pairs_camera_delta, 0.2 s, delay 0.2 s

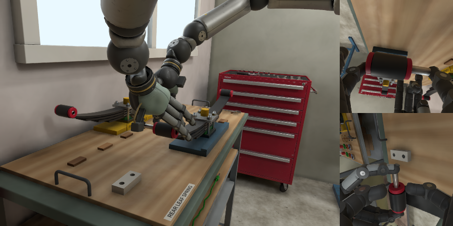R -49 0 677, -33 83 -44, 27 53 80, 24, tips 0 -22 129, 23 95 135, 0 20 131, -23 102 129. L -21 32 633, 24 61 76, -93 -8 35, 85, tips 0 56 147, 23 -76 146, 0 -47 149, -23 -75 147. Base. Camera 343, 5 -96 -26

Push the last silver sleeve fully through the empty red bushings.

R: position x=+0 y=+0 z=+0 grip=+1 thumb thumb_x=+0 thumb_y=+0 thumb_z=+0 index index_x=+0 index_y=+4 index_z=-4 middle middle_x=+0 middle_y=+0 middle_z=+0 ring ring_x=+0 ring_y=+0 ring_z=+0 | L: position x=+6 y=+1 z=-2 rotation rx=-0.2 ry=-0.9 rz=-0.9 grip=-18 thumb thumb_x=+0 thumb_y=-32 thumb_z=-1 index index_x=+0 index_y=+1 index_z=+0 middle middle_x=+0 middle_y=+42 middle_z=-8 ring ring_x=+0 ring_y=+1 ring_z=+0 | base forward=+0 left=+0 turn_left=+0.0
